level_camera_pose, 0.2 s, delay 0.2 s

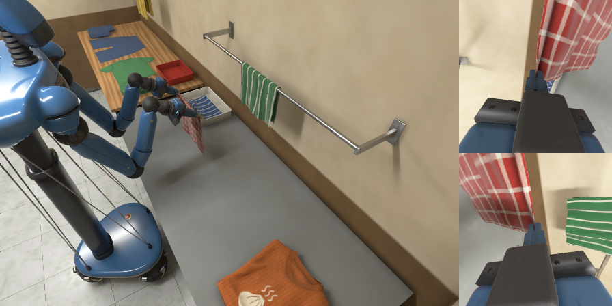R -182 769 1065, 73 53 43, 47 -85 26, 3. L -303 770 1274, 73 54 42, -47 84 -26, 3. Base. Camera 1133, -1 70 72, 100 1 0
R455692516573553543547415526003 L424693568573554542453584474003 B500500500

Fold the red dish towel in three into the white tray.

R454692518573553542547415526005 L424693570573554542453584473006 B522590501
